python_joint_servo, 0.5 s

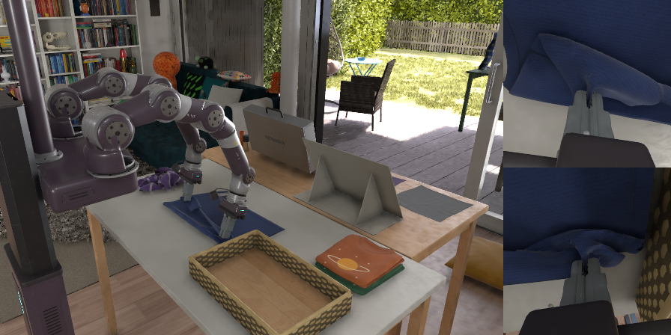R joints -3 75 26 55 0 48 2, 422 -172 843, -39 -1 -92, 1 -100 1, 4. L joints -8 73 17 67 1 38 8, 450 133 861, -25 3 -97, 0 -100 -3, 4. Torso joints 877. Base. Camera -280 -1199 1602, 58 72 -38, 78 -63 0
right.servo_j([-0.044, 1.301, 0.447, 0.960, 0.005, 0.836, 0.036])
right.gripper.move(0.004)
left.servo_j([-0.139, 1.270, 0.296, 1.174, 0.009, 0.656, 0.136])
left.gripper.move(0.004)
torso.move(0.877)
base.move(0.000, 0.000, 0.000)

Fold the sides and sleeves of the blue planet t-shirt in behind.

right.servo_j([-0.049, 1.168, 0.532, 1.094, 0.003, 0.735, 0.037])
left.servo_j([-0.158, 1.025, 0.422, 1.450, 0.005, 0.477, 0.160])
left.gripper.move(0.000)
